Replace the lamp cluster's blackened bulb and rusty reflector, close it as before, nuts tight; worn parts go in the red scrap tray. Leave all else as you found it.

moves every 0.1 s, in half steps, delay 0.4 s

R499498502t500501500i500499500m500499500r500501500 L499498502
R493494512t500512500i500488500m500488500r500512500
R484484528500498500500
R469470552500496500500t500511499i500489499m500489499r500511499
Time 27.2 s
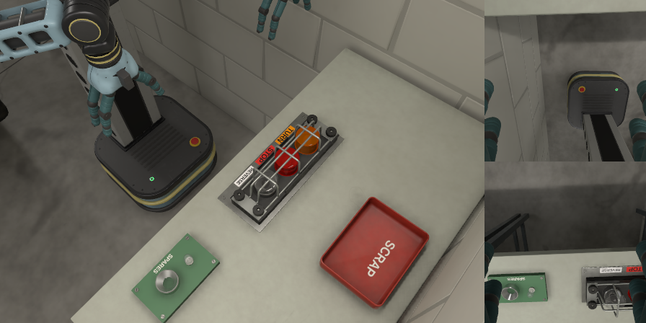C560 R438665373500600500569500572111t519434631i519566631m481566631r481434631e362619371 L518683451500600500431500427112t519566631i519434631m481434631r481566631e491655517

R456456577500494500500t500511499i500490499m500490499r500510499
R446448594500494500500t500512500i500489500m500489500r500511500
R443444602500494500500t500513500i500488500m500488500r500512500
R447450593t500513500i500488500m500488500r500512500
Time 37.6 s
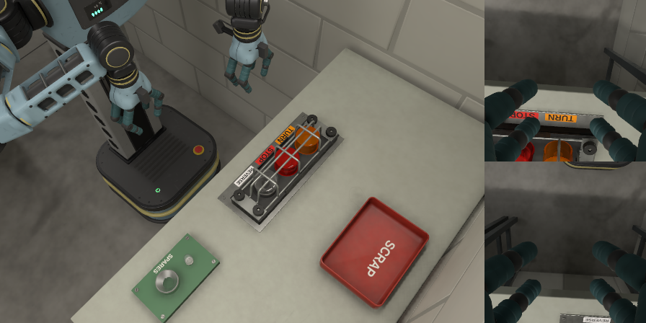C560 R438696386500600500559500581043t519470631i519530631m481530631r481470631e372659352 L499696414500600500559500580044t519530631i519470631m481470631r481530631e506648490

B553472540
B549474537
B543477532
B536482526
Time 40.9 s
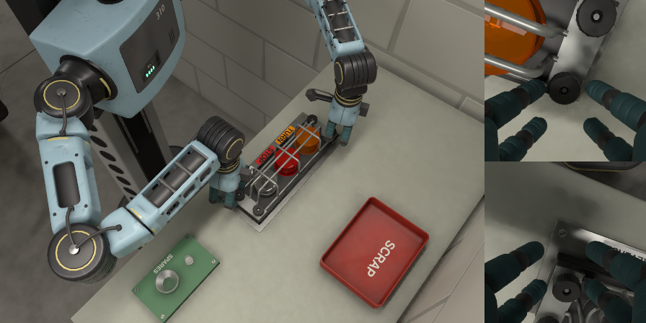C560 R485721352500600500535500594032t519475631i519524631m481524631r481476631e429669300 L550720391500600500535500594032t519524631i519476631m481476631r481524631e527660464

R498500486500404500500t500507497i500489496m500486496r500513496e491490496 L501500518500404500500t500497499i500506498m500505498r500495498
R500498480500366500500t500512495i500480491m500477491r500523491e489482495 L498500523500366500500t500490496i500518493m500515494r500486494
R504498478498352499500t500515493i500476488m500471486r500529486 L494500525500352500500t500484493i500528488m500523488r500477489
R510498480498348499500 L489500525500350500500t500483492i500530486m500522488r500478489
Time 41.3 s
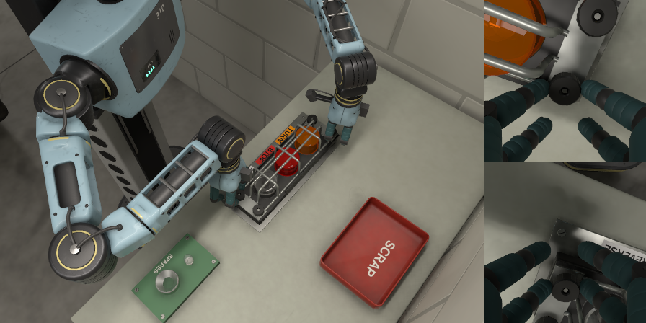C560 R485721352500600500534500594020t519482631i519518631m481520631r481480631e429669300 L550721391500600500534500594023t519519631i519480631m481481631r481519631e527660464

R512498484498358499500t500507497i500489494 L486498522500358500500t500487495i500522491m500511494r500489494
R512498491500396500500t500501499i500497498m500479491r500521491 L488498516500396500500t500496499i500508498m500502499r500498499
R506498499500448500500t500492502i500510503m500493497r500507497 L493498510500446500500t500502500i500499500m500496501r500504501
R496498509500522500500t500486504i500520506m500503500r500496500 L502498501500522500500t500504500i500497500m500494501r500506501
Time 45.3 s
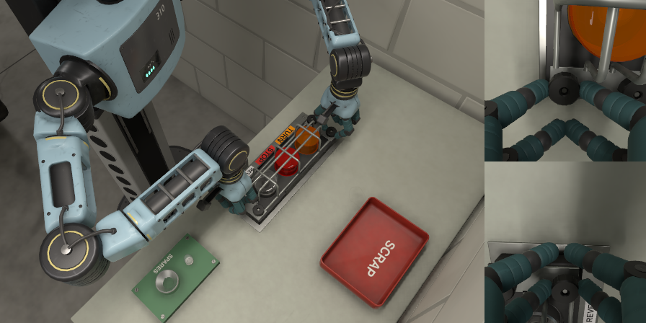C560 R486721347500600500420500561007t519485629i519509628m481518631r481481631e427666299 L549721396501600500420501561021t518518631i519480631m481494628r481507628e528659470

R498500523501642498500t500505500m500496500e515510506 L501498478500642500500t500496500r500504502
R500498517500604500500t500501500 L496498485500604500500t500497499i500507498m500503499r500497499
R498498509500552500500t500503499i500494498m500493498r500508498 L496498495500554500500t500490496i500517493m500514494r500485494
R498498496500478500500t500509496i500484493m500483493r500518494 L498500506500478500500t500484493i500526488m500523489r500477489
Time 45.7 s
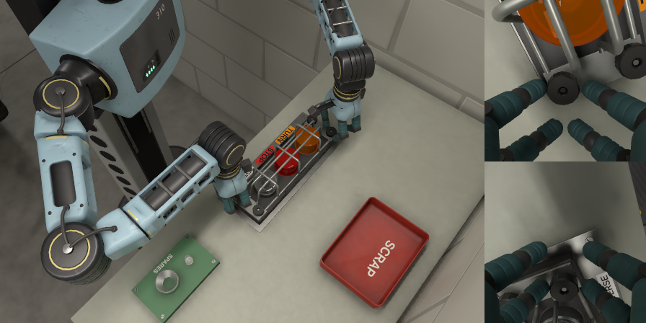C560 R485721349500600499467501594026t519479631i519521631m481522631r481477631e427667299 L550721394500600500467500595027t518521631i519478631m481489629r481511629e527659468

R498500486500412500500t500516493i500476488m500473488r500526489 L500498517500412500500i500526488r500481490
R500498480500370500500t500514493i500479489m500472486r500526488 L498498523500368500500t500484494r500485492e502502521
R504498478500352500500t500508496i500488493r500525488 L494498525500352500500t500486495i500524490m500514494r500486493e503500520
R510498480500348500500t500502499i500497499m500481492r500517493 L489498525500350500500m500513494r500487493e503494520
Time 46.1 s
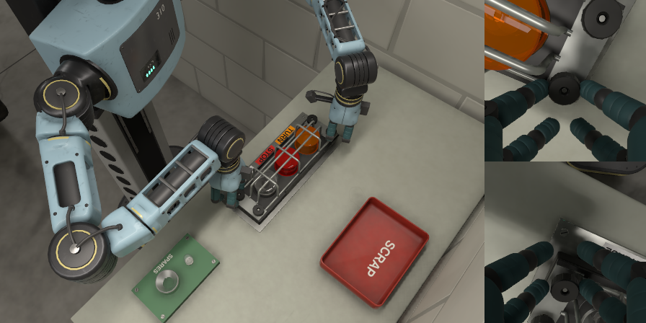C560 R485721352500600500530500595017t519483631i519517631m481519631r481479631e429668300 L550721391500600500531500595021t518518631i519481631m481490629r481510629e527659464

R513498482500356500500t500495502i500507503m500491497r500507498 L486498522500358500500t500487495i500523491m500512494r500488494
R510498490500396500500t500491503i500512504m500497499r500501499 L488498516500398500500i500521491m500511494r500489494
Ri500511504r500501500 L493498510500444500500t501488496i500520492m500510495r500490495
R502498501498478499500t500502499i500498499m500487495r500512496 Lt501489496i500519492m500509495
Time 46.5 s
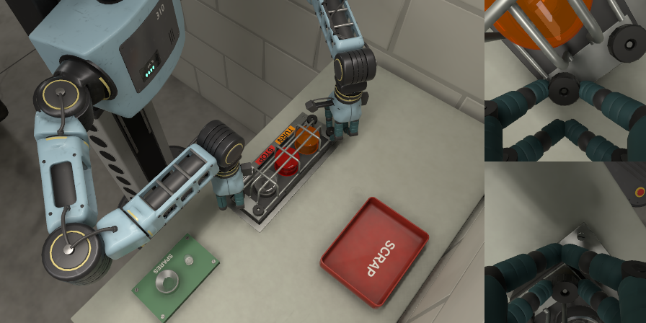C560 R485721349500600500474500596000t519492627i519503625m481517630r481482630e427667299 L550721394500600500473500596019t518517630i519481631m481494628r481505628e527659467

Rt500512495i500483492m500476489r500523490 Li500519493m500509496r500491496
Rt500514494i500479489m500473487r500527488 Li500518493m500508496
Rt500510496i500485492r500526488 Lt500490496
Rt500504498i500493496m500477489r500522490 Lr500492496
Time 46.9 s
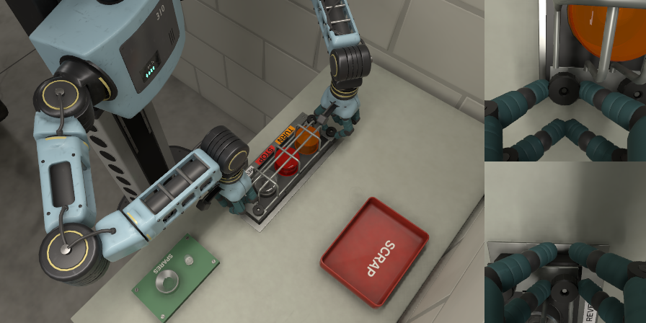C560 R486721347500600500421500561011t519485629i519512629m481518631r481480630e427666299 L549721396501600500421501561019t518517631i519481631m481494628r481506628e528659470

Rt500498501i500502501m500487495r500512496
Rt500491503i500512504m500497499r500502499 L499498504t500489496r500491496
Rt500491503i500512504m500498499r500501499 Lt500488496i500519492m500509495r500490495
Rt500497501i500505502m500493497r500507498 Li500520492m500510495
Rt500508497i500490496m500481493r500518494
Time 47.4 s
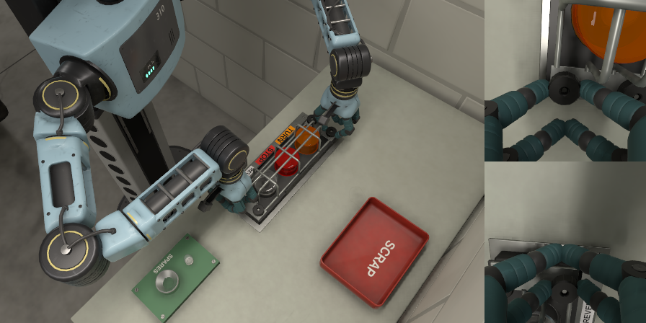C560 R486721347500600500419500559000t519492627i519504625m481517630r481481630e427666299 L549721396500600500419500559020t519517630i519481631m481494628r481506628e528659470

Rt500515493i500479489m500473487r500527488
Lt500489496i500519492m500509495
Rt500507497i500489494
R499498504500498500500t500504498i500493496m500477489r500523490 L499498504500498500500t500494498i500510497m500504498r500495498
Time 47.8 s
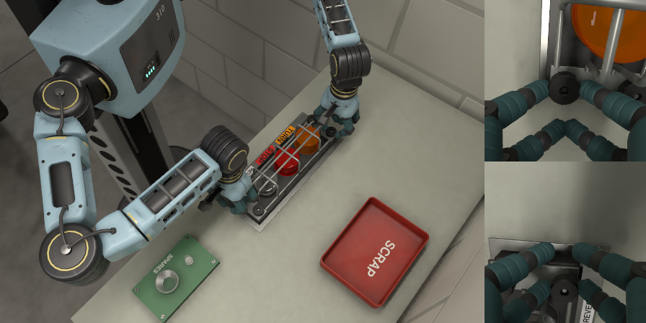C560 R486721347500600500419500559011t519485629i519513628m481518630r481480630e427666299 L549721396500600500419500559020t519517630i519481631m481494628r481506628e528659470

R500498503500496500500t500496502i500503502m500487495r500513496 L499498504500496500500t500499500i500500501m500500501r500501500
R498498506500522500500t500487504i500516505m500501500r500501500 L502498501500520500500t500502500i500498500m500498500r500502500
R492498511500570500500t500485505i500520506m500505501r500496501 L508498496500568500500t500504500i500496500m500496500r500504500
R489500519500616500500m500505501r500496501e503500500 L511498488500614500500t500505500i500495499m500490501r500510501
R488500523500642500500t500495501i500509502m500504501 L511498481500642500500t500505500m500488502r500512502
